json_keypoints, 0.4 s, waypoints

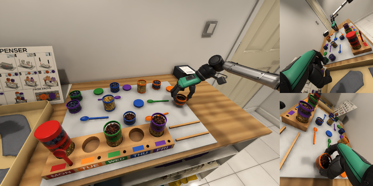R 515 -355 62, 0 1 -100, 33 95 1, 49, tips 15 15 124, 24 78 125, 6 79 125, -10 40 63, -21 39 57. L 493 389 212, 8 -23 -97, -35 90 -24, 10, tips 18 -29 106, 18 -65 108, 6 -43 74, -10 -40 66, -21 -39 60. Base. Head -14 31. Camera 146 -23 439, 75 -21 -62, -24 -97 3
{"right": {"points": [515.0, -356.2, 182.2, 503.6, -387.5, 61.9, 525.9, -322.5, 62.5], "thumb": [15.3, 14.8, 124.3], "index": [24.3, 78.2, 125.2], "middle": [5.9, 78.7, 125.1], "ring": [-9.8, 40.3, 62.7], "little": [-20.9, 39.2, 56.6]}, "left": {"points": [482.6, 416.2, 328.0, 487.5, 402.5, 208.0, 498.0, 375.7, 215.1], "thumb": [17.7, -29.4, 105.9], "index": [17.9, -64.7, 107.7], "middle": [6.1, -43.4, 74.1], "ring": [-10.0, -40.2, 66.4], "little": [-20.9, -39.0, 59.9]}, "base": [0.0, 0.0, 0.000], "head": [-0.249, 0.544]}

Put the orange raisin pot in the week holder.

{"right": {"points": [568.7, -301.0, 221.9, 553.7, -322.6, 101.7, 583.0, -277.2, 102.1], "thumb": [20.3, 67.4, 103.3], "index": [21.1, 50.2, 118.4], "middle": [4.9, 50.7, 115.2], "ring": [-9.8, 40.4, 58.7], "little": [-20.1, 40.0, 54.3]}, "left": {"points": [483.0, 416.7, 327.4, 487.8, 403.1, 207.4, 498.3, 376.0, 214.6], "thumb": [17.7, -29.3, 105.9], "index": [17.8, -65.4, 107.5], "middle": [6.1, -43.4, 74.0], "ring": [-10.1, -39.6, 66.4], "little": [-20.5, -39.0, 60.0]}, "base": [0.0, 0.1, 0.000], "head": [-0.246, 0.544]}
